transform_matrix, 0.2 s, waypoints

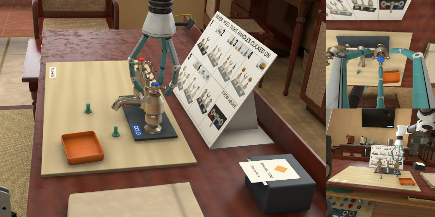R 650 -378 149, 0 0 -100, -57 -82 0, 70, tips 0 -41 199, 35 21 200, -36 21 199. Base. Camera 297 -1375 626, 31 83 -45, 94 -33 6
matrix: 0.822 -0.569 -0.001 0.650 -0.569 -0.822 0.000 -0.378 -0.001 0.000 -1.000 0.149; gripper: 0.070; thumb: 0.000 -0.041 0.199; index: 0.035 0.021 0.200; middle: -0.036 0.021 0.199
base: 0.000 0.000 0.000

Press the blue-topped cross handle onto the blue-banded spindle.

matrix: 0.822 -0.569 0.000 0.650 -0.569 -0.822 0.000 -0.378 0.000 0.000 -1.000 0.149; gripper: 0.061; thumb: 0.000 -0.036 0.199; index: 0.032 0.019 0.200; middle: -0.033 0.018 0.199
